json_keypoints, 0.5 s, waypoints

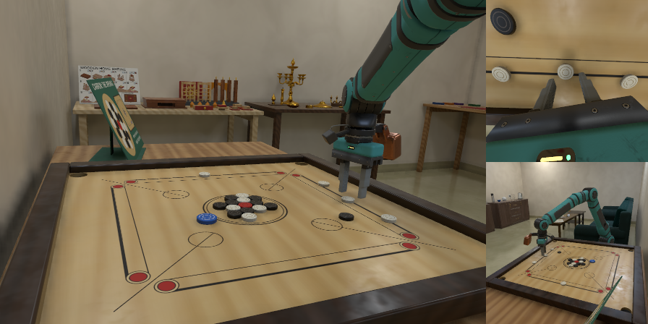R 821 -334 27, 0 0 -100, 95 30 0, 45. Base. Camera 107 215 289, 91 -34 -23, -33 -94 5
{"arm": {"points": [821.5, -334.5, 147.3, 789.8, -344.1, 27.5, 852.1, -324.7, 27.2]}, "base": [0.0, 0.0, 0.000]}

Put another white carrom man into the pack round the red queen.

{"arm": {"points": [821.5, -334.3, 134.2, 789.8, -343.9, 14.4, 852.0, -324.6, 14.1]}, "base": [-0.2, 0.0, 0.000]}
